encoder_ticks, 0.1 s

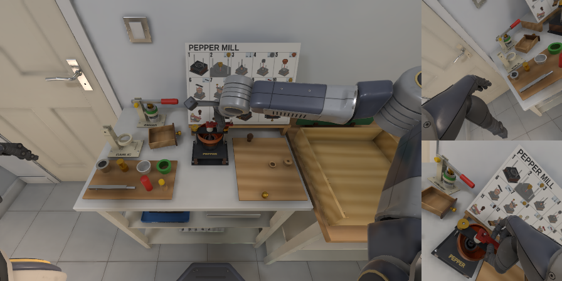R joints 22 102 -97 93 64 -67 74, 550 -25 154, 3 2 -100, 99 10 3, 3, tips 18 33 106, 19 58 108, 6 45 63, -10 43 56, -22 42 51. L joints -81 -59 137 108 74 -103 -11, 328 479 197, 0 0 -100, -100 0 0, 96, tips 15 12 123, 21 -106 124, 4 -106 125, -13 -107 122, -28 -104 102. Torso joints 560. Base. Head 0 49. Camera 111 2 579, 66 0 -75, 0 -100 0
2302,3205,939,3107,2779,1287,2892,3,18,33,106,19,58,108,6,45,63,-10,43,56,-22,42,51,1132,1378,3604,3280,2889,876,1918,96,15,12,123,21,-106,124,4,-106,125,-13,-107,122,-28,-104,102,560,0,0,2048,2049,2602

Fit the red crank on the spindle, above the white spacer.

2302,3205,940,3107,2779,1287,2891,0,19,35,106,19,56,107,6,44,63,-10,44,56,-21,41,51,1132,1378,3604,3280,2889,876,1918,96,15,12,123,21,-106,124,4,-106,125,-13,-107,122,-28,-104,102,560,0,0,2048,2051,2602
